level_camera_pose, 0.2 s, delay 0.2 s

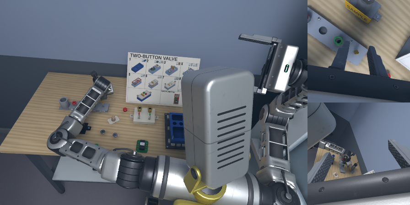R 239 259 408, -96 2 30, 18 -74 65, 110. L -229 745 733, -22 83 51, 92 0 39, 36. Base. Camera 856, 6 73 68, 100 -8 0
R560565352404502530518426565110 L443686433478583551592500539036 B500500500

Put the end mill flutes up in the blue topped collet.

L443688433478583551592500539036
